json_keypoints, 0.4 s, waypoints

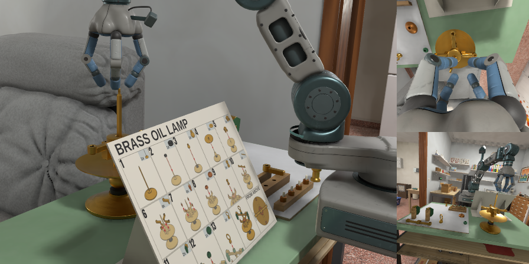R 602 261 313, 1 1 -100, 73 68 2, 39, tips 0 -29 157, 29 0 158, 0 29 158, -29 0 157. Base. Camera -136 1074 498, 52 -81 -26, -84 -55 4
{"arm": {"points": [600.0, 259.5, 433.0, 580.4, 240.8, 312.5, 623.2, 280.7, 313.5], "thumb": [0.0, -29.0, 157.4], "index": [28.5, 0.0, 157.6], "middle": [0.0, 28.5, 157.8], "ring": [-28.6, 0.0, 157.4]}, "base": [0.0, 0.0, 0.000]}

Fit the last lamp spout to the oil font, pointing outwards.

{"arm": {"points": [554.9, 167.1, 458.3, 534.6, 147.5, 338.1, 578.0, 187.1, 338.6], "thumb": [0.0, -29.4, 157.4], "index": [28.4, 0.0, 157.6], "middle": [0.0, 28.4, 157.9], "ring": [-29.3, 0.0, 157.4]}}
